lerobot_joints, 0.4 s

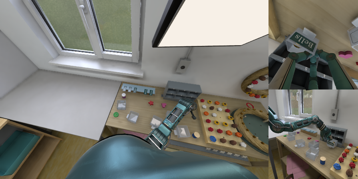R joints 66 27 80 -19 -59 -109, 338 -536 73, 48 -29 -83, 52 85 0, 0, tips 0 -10 152, 6 3 151, -5 3 151. Torso joints 676. Base. Camera 101 -26 765, 59 -21 -78, -33 -94 0
{"j1.pos": 65.9, "j2.pos": 27.0, "j3.pos": 79.6, "j4.pos": -19.2, "j5.pos": -59.4, "j6.pos": -109.1, "grip.pos": 0, "thumb_x.pos": 0.0, "thumb_y.pos": -10.3, "thumb_z.pos": 152.2, "index_x.pos": 5.8, "index_y.pos": 3.4, "index_z.pos": 151.3, "middle_x.pos": -5.5, "middle_y.pos": 3.2, "middle_z.pos": 151.5, "t1.pos": 676.2, "forward.pos": 0.0, "left.pos": 0.0, "turn_left.pos": 0.0}

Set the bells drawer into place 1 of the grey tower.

{"j1.pos": 58.7, "j2.pos": 20.1, "j3.pos": 100.2, "j4.pos": -21.3, "j5.pos": -72.3, "j6.pos": -106.2, "grip.pos": 16, "thumb_x.pos": 0.0, "thumb_y.pos": 13.8, "thumb_z.pos": 136.7, "index_x.pos": -20.4, "index_y.pos": -12.2, "index_z.pos": 130.1, "middle_x.pos": 20.4, "middle_y.pos": -11.8, "middle_z.pos": 129.5, "t1.pos": 676.2, "forward.pos": -0.2, "left.pos": 0.0, "turn_left.pos": 0.0}
